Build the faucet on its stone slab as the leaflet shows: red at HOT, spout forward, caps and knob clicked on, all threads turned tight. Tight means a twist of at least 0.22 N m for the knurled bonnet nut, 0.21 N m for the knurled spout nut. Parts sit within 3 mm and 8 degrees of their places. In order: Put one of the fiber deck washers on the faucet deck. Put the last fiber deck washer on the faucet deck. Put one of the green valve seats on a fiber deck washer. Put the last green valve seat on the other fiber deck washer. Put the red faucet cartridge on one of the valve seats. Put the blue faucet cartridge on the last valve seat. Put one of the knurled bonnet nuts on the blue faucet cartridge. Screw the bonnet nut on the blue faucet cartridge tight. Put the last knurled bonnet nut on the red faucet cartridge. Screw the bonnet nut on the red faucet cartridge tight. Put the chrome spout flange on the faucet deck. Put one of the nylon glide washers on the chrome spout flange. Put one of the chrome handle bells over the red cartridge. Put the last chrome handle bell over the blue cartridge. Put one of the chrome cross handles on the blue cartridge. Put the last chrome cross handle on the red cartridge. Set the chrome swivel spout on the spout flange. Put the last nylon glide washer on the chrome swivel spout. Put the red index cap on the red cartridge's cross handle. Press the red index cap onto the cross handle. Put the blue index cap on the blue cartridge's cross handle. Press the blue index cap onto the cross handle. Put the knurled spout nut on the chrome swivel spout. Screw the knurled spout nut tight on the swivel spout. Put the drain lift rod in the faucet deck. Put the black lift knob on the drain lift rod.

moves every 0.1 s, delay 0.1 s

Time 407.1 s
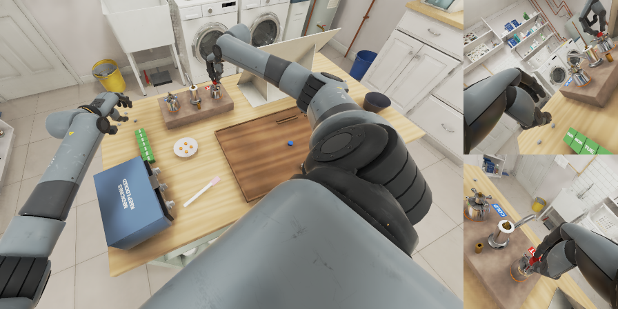C556 R484623432498600502431498573007t516532624i524556625m506554625r487540567e554573342 L405619380505588547491548412031t517477624i526429625m506429624r485429621e412589248 E460557

Rt503525491i499488495m500492494r500500497
Rt505534485i499483493m500488492
R502513498t504528488i499485494m500490493r500500497
R501505497t503519492i499487495m500493496r500500497
R500498496t502516494i499489496m500495497
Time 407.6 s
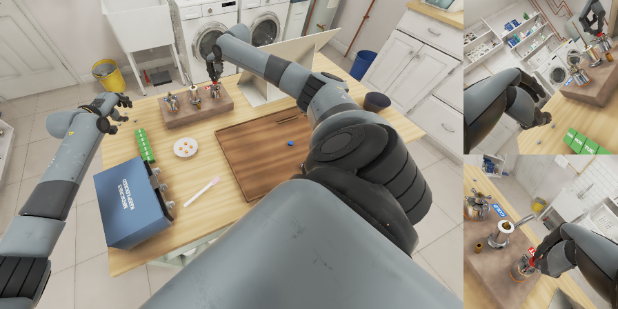C556 R485623432498600501431498573000t517540622i524556625m506552623r487540563e555572342 L405619379505588547491547412031t517477624i526429625m506429624r485429621e412589248 E460557

R500496496t502508496i500494497m500500498r500500499
Rt501494501i501506500m500510501r500500503
Rt500484502i501514501m500513501r500500505
Rt500482503i501511500m500516503
Rm500510501
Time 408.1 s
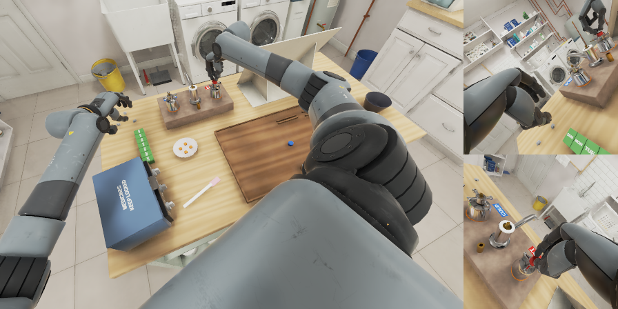C556 R485622430499600500431500573008t517537622i525562625m506559623r487540564e555572341 L405619379505588547491547412031t517477624i526429625m506429624r485429621e412589247 E460557

Rt500495500
R500501501
hold
hold
R500500499
